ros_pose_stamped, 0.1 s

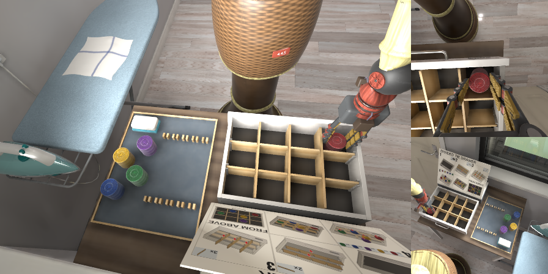R 529 66 74, 0 0 -100, 39 92 0, 54. Camera 773 -332 728, -49 1 -87, 22 97 -11
pose: {position: {x: 0.5287, y: 0.0665, z: 0.0736}, orientation: {x: -0.200, y: -0.980, z: 0.000, w: 0.001}}
gripper: {position: 0.0542}

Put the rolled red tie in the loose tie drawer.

pose: {position: {x: 0.5287, y: 0.0665, z: 0.0737}, orientation: {x: -0.200, y: -0.980, z: 0.000, w: 0.001}}
gripper: {position: 0.0643}
